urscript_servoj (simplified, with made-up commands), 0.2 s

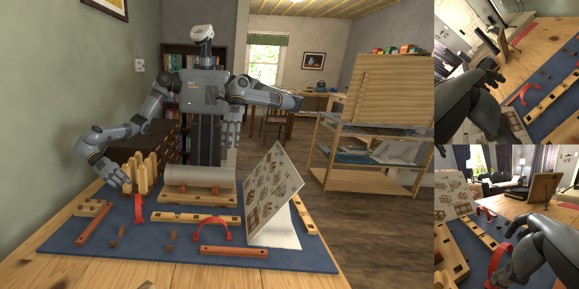R joints 25 25 6 73 76 -84 -23, 597 -236 865, -27 58 -77, 84 53 11, 42, tips 17 3 124, 27 80 114, 6 44 75, -13 40 67. L joints 44 68 -41 132 50 -81 62, 540 160 1057, -1 1 -100, -99 10 1, 96, tips 16 23 117, 30 -116 117, 6 -117 119, -19 -117 115. Torso joints 682. Base. Camera 1332 159 1322, -94 -5 -34, -7 100 5
right: servoj([0.4317, 0.4363, 0.1098, 1.2817, 1.3324, -1.4605, -0.4100])
right: rq_move(142)
right: set_thumb([0.017, 0.003, 0.124])
right: set_index([0.027, 0.080, 0.114])
right: set_middle([0.006, 0.044, 0.075])
right: set_ring([-0.013, 0.040, 0.067])
left: servoj([0.7629, 1.1931, -0.7221, 2.3053, 0.8644, -1.4158, 1.0794])
left: rq_move(0)
left: set_thumb([0.016, 0.023, 0.117])
left: set_index([0.030, -0.116, 0.117])
left: set_middle([0.006, -0.117, 0.119])
left: set_ring([-0.019, -0.117, 0.115])
set_torso([0.682])
set_base([0.000, 0.000, 0.0000])

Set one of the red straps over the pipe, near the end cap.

right: servoj([0.5198, 0.4500, 0.0404, 1.1889, 1.3442, -1.5148, -0.6348])
right: rq_move(174)
right: set_thumb([0.017, 0.013, 0.111])
right: set_index([0.026, 0.074, 0.109])
left: servoj([0.7623, 1.1939, -0.7213, 2.3059, 0.8653, -1.4156, 1.0793])
left: set_thumb([0.017, 0.024, 0.116])
left: set_index([0.030, -0.117, 0.117])
set_base([0.000, 0.000, 0.0003])
